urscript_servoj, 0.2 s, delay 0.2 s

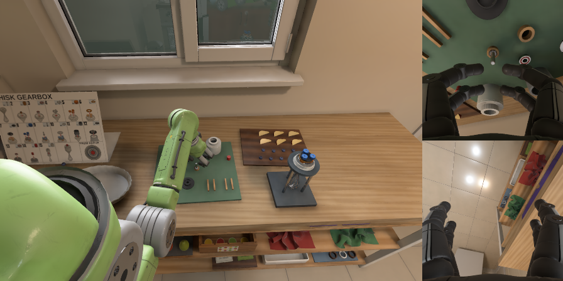R joints 30 1 97 20 109 160 29, 473 -425 185, 0 0 -100, 64 77 0, 126, tips 18 -74 147, 18 74 147, -18 74 147, -18 -74 147. L joints 19 -19 85 41 43 -114 -74, 542 328 57, 26 -2 -97, 6 100 0, 24, tips 19 20 131, 18 -20 131, -18 -20 130, -18 20 131. Torso joints 695. Base. Head 28 46. Camera 105 38 703, 61 33 -72, 47 -88 0
servoj([0.5273, 0.0134, 1.6862, 0.3476, 1.9049, 2.7989, 0.5018]) # right
rq_move(0) # right
set_thumb([0.018, -0.074, 0.147]) # right
set_index([0.018, 0.074, 0.147]) # right
set_middle([-0.018, 0.074, 0.147]) # right
set_ring([-0.018, -0.074, 0.147]) # right
servoj([0.3295, -0.3238, 1.4790, 0.7108, 0.7544, -1.9849, -1.2919]) # left
rq_move(206) # left
set_thumb([0.019, 0.020, 0.131]) # left
set_index([0.018, -0.020, 0.131]) # left
set_middle([-0.018, -0.020, 0.130]) # left
set_ring([-0.018, 0.020, 0.131]) # left
set_torso([0.695])
set_base([0.000, 0.000, 0.0000])
set_head([0.4888, 0.7986])

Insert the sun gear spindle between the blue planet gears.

servoj([0.3232, -0.3258, 1.4792, 0.7124, 0.7496, -1.9822, -1.2859]) # left
set_thumb([0.019, 0.020, 0.130]) # left
set_index([0.018, -0.021, 0.130]) # left
set_middle([-0.018, -0.019, 0.130]) # left
set_ring([-0.018, 0.020, 0.130]) # left
set_base([0.000, 0.000, -0.0001])
